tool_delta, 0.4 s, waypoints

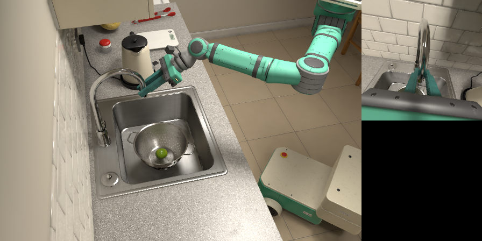R -151 874 970, -80 57 -18, -22 0 97, 23. Camera 2018, 0 73 68, 100 0 0

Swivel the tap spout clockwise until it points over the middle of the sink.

R500474500501500499498
